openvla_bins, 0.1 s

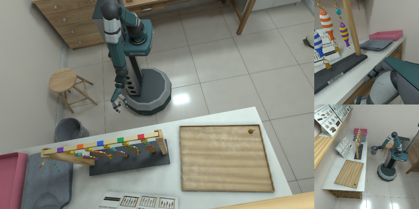R -225 28 1140, 45 85 28, -86 49 -12, 24, tips 15 20 124, 15 74 125, 6 43 74. Base. Camera 1908, -10 -40 -91

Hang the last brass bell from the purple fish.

131 123 133 128 128 128 64 128 128 128 128 128 128 128 128 128 128 128 128
